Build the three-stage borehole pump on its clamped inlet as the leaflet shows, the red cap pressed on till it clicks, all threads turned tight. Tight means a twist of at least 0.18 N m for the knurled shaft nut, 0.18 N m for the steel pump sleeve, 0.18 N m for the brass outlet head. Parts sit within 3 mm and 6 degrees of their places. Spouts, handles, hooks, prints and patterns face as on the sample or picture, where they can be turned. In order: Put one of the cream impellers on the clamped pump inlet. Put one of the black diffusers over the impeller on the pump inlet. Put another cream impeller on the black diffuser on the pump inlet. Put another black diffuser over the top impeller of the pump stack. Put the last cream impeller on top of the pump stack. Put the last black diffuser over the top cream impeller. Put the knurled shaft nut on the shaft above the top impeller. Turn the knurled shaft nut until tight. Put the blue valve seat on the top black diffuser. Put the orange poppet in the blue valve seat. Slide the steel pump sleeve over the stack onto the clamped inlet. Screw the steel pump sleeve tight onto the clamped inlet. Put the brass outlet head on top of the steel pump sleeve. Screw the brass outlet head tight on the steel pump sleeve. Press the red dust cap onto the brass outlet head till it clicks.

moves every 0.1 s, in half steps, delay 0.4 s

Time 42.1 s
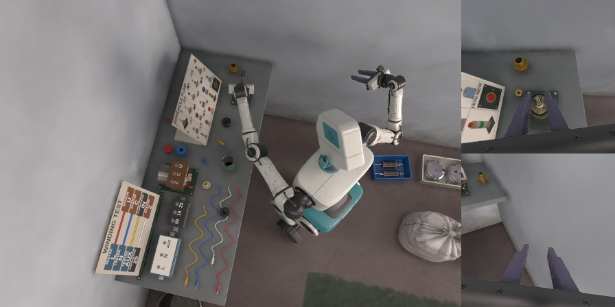C574 R649940486452568555576500565041e692952402 L496947477503582557600500496028e513904367

hold
hold
L500504500498500499523
L500500500
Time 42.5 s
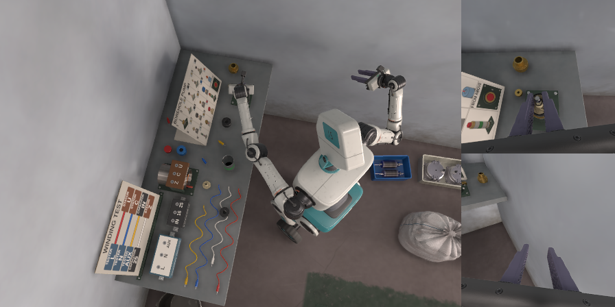C574 R649940486452568555576500565041e692952402 L496948477502582557600500496018e512905367

L500500500500500500500
hold
hold
hold
hold
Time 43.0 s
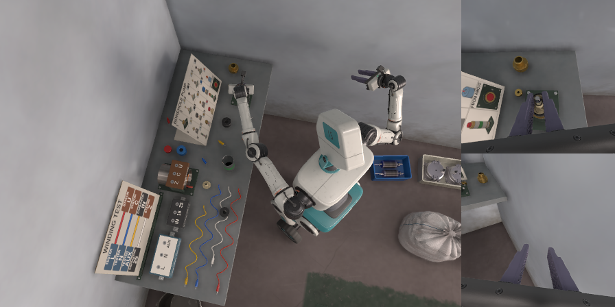C574 R649940486452568555576500565041e692952402 L496948477503583556600500496018e513904368

hold
L501488498
L500472496
L500454493e497486498
L500440488e493484496
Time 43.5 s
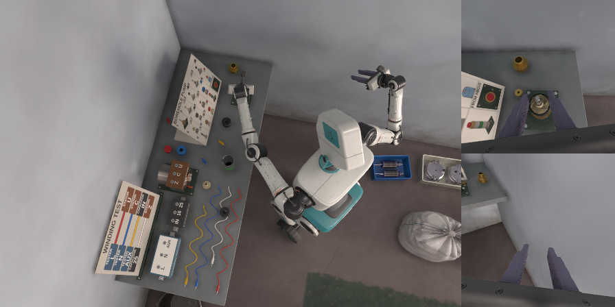C574 R649940486452568555576500565041e692952402 L496948477503582557600500496041e512904367

L502442473502500501500
L501454454504500500529
L500472436505502499500
L501488422505502499500
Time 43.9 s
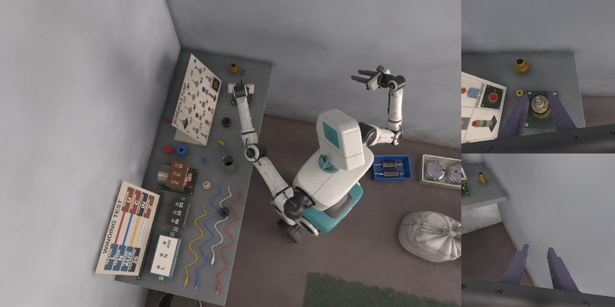C574 R649940486452568555576500565041e692952402 L496942477503582557600500496041e512903367

L501496410506500497500
L496500399507500492500
L490502393507498488500e453558409
L484502392506494485500e465556408
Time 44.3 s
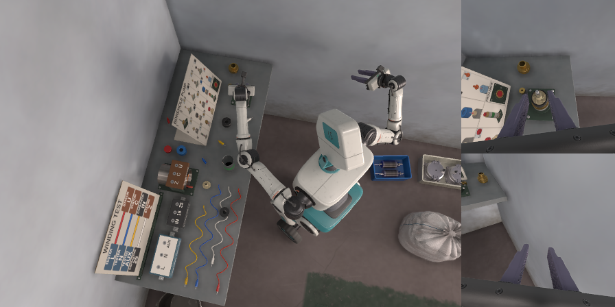C574 R649940486452568555576500565041e692952403 L496932467502580559600500495043e501908359

L479502391503492483500
L479502391504492481500
L479502391504492481500
L477502392504492481500
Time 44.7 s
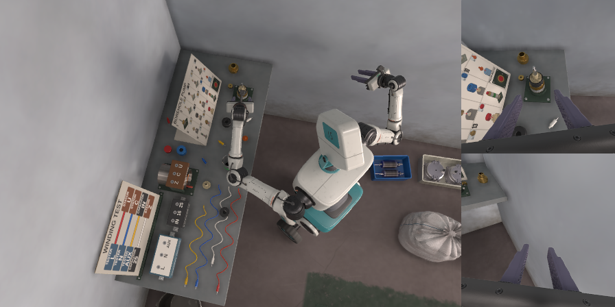C574 R649940486452568555576500565041e692952402 L495931446505576564600496497070e489920340

L477502392504492481500
L478502393504490481500
L478502393504490481500e510516390
L477502392504492481500e519512386
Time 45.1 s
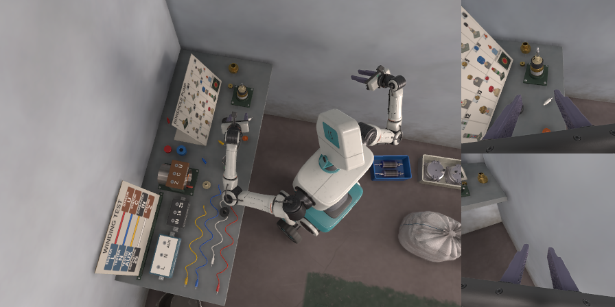C574 R649940486452568555576500565041e692952402 L491931422510573568599484503070e483929318

L477500392504492481500e526504386
L478500393504492484500e535498386
L478508393504492489500e546502395
L479516396503492495500e557514408
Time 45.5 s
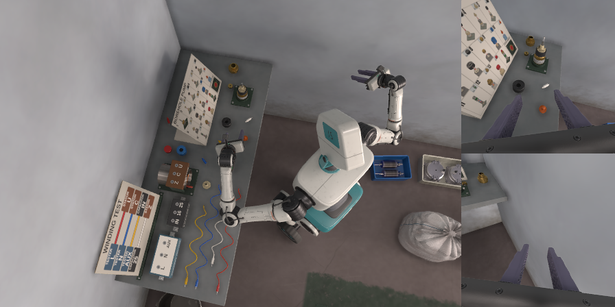C574 R649940486452568555576500565041e692952402 L486931398514568572595471509070e484934293

L483528398501492503500e568532430
L483542400500494512500e579552451
L483552400499494518500e588562463
L485554401498492520500e594560473
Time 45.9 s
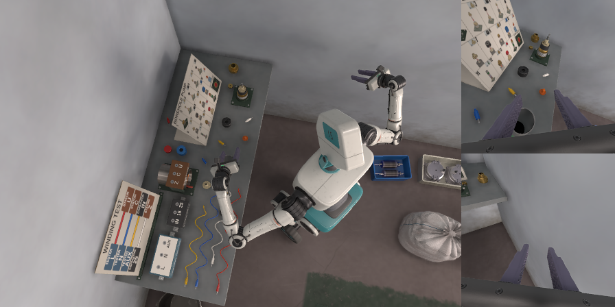C574 R649940486452568555576500565041e692952402 L481931374516564576591460514070e492935269

L484554399497492521500
L484554399497492521500
L486554400497492521500
L484554399497492521500
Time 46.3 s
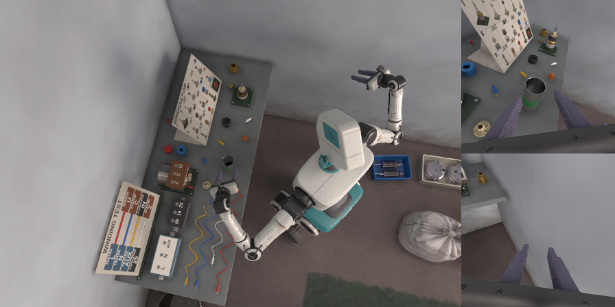C574 R649940486452568555576500565041e692952402 L478939352507563577593467518070e509946257

L485554401498492520500
L485552406498492520500
L488544420499494518500
L492530442498496511500
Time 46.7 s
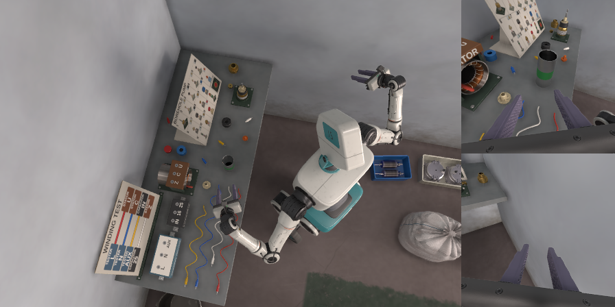C574 R649940486452568555576500565041e692952402 L475951331491564577595483525070e531957254

L496518467499498506500
hold
L499502497
hold
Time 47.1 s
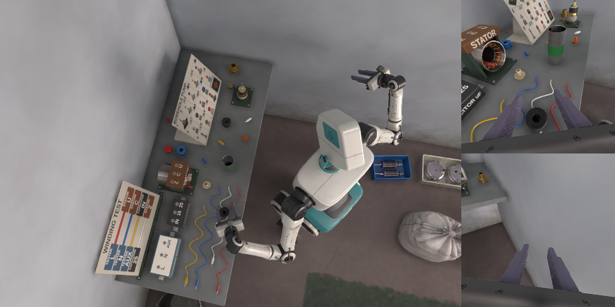C574 R649940486452568555576500565041e692952402 L472961311478562576595498530070e549961255

hold
L498508503500496500500
L495518509500492500500
L496530511500488500500
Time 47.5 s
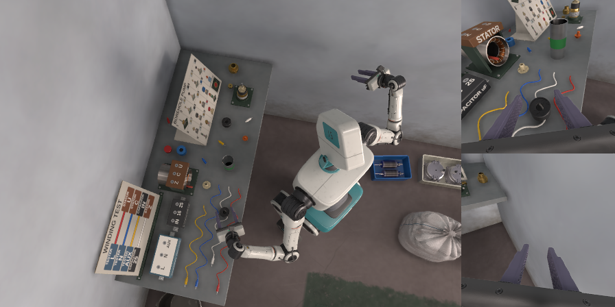C574 R649940486452568555576500565041e692952402 L471963306476561575595500531070e552961255

L496538511500488500500
L496538507500492500500
L498534503e513512517
L500526500e506508513
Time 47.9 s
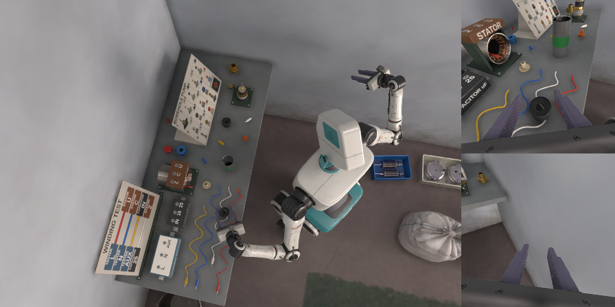C574 R649940486452568555576500565041e692952402 L471966308473561574594500534070e553962256

L500516500
hold
L500502500
hold
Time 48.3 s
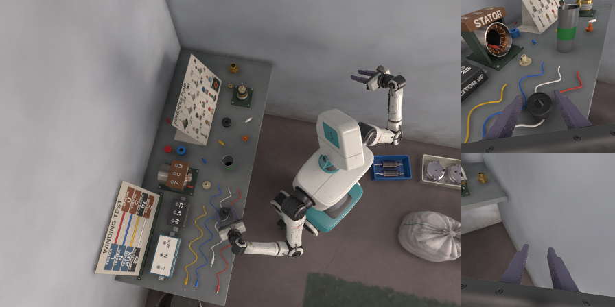C574 R649940486452568555576500565041e692952402 L470974309469561573592500539070e558965261

hold
L500500500499500497479
hold
L500500500500500500500
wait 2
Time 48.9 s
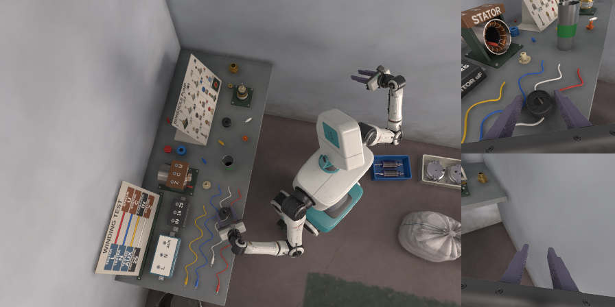C574 R649940486452568555576500565041e692952402 L470975309469561573592500539070e559966262

hold
L500500500500500500496
hold
hold
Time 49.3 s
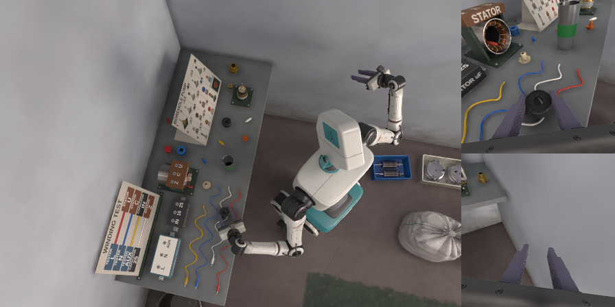C574 R649940486452568555576500565041e692952402 L470975309469562572592500539052e559965261

L500490500
L501478503
L502464513
L504450525500502500500
L508442551500504500500
L512442571502506501500
L514442584502508501500
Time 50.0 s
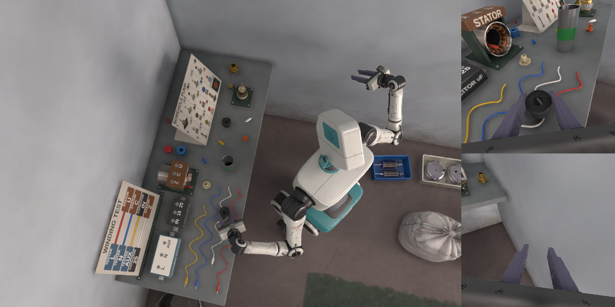C574 R649940486452568555576500565041e692952402 L470972309469562572592500539052e558965261

L514442589502508501500e432498507
L514442589500506500500e422494511
L514442589500506500500
L515440590502508501500
